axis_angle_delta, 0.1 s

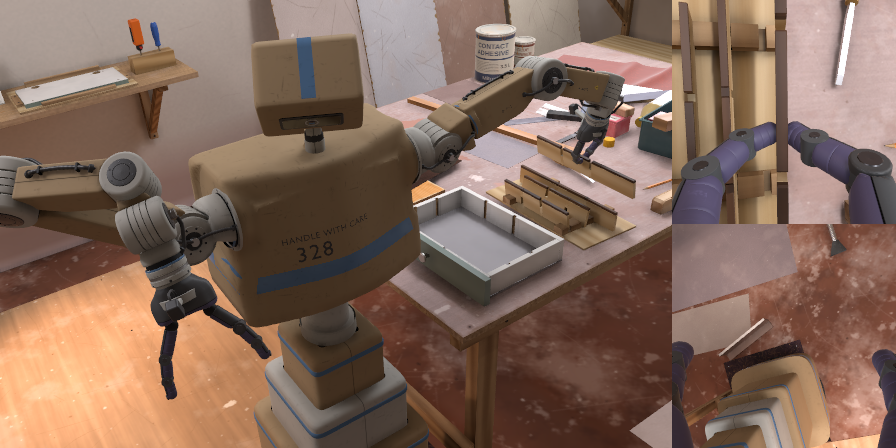R 305 -349 305, 42 10 -90, -31 -92 -25, 126, tips 0 -74 146, 0 74 147. L -31 848 144, -33 21 -92, 5 98 21, 1, tips 0 7 144, 0 -10 146. Base. Camera 1046 -542 981, -75 42 -52, 53 85 -8

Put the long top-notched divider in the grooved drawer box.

right position: 0.0 0.0 0.0; rotation: 0.90 0.38 0.20 0.1
left position: 0.0 0.0 1.5; rotation: -0.40 0.71 0.58 0.2; gripper: 0.0; thumb: 0.0 -2.7 -1.9; index: 0.0 4.4 -3.4
